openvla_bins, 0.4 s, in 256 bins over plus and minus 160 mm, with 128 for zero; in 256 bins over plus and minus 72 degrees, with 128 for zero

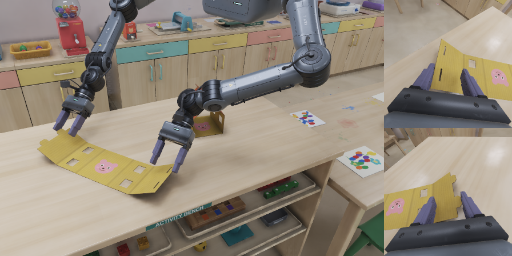R -437 7 1037, -36 88 -33, -90 -22 38, 60. L -81 108 894, -38 90 -22, -90 -30 33, 64. Base. Camera 1419, 3 -84 -54

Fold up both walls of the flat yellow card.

146 104 103 128 128 128 163 108 92 113 152 135 122 174 128 128 128
